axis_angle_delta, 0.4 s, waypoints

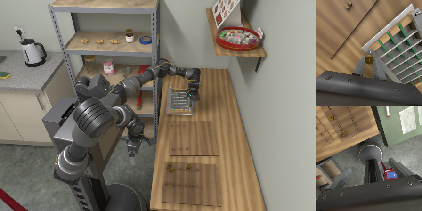R 289 -41 331, 0 0 -100, 0 -100 0, 110. L 474 669 88, 0 0 -100, -72 70 0, 25. Base. Camera 577 -700 1268, -20 73 -66, 97 25 -1

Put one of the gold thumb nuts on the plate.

right position: 0.0 0.0 0.0
left position: -0.7 -0.8 -0.2; gripper: 0.0
base: 0.0 0.0 0.0
